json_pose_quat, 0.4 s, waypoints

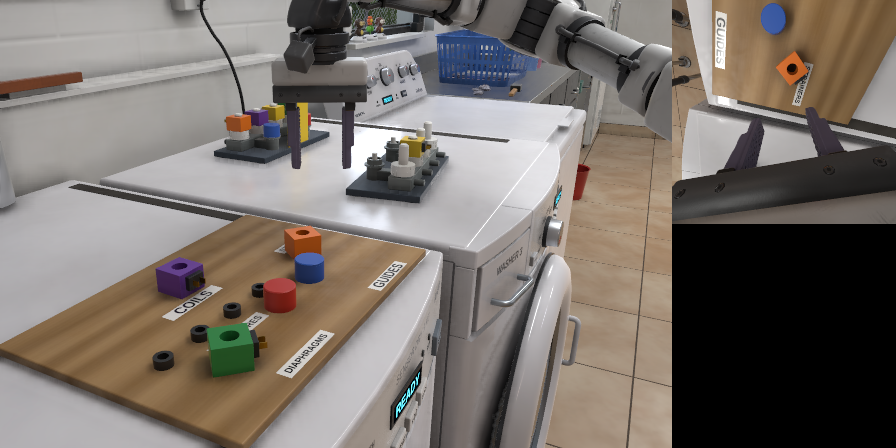R 696 70 122, -1 -1 -100, 89 45 -1, 52. Base. Camera 342 712 317, 43 -83 -36, -89 -46 0
{"arm": {"position": [0.696, 0.070, 0.122], "rotation": [0.000, -0.523, -0.852, 0.005], "gripper": 0.052}, "base": [0.000, 0.000, 0.000]}

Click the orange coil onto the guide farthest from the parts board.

{"arm": {"position": [0.696, 0.112, 0.098], "rotation": [0.001, -0.388, -0.921, 0.002]}}
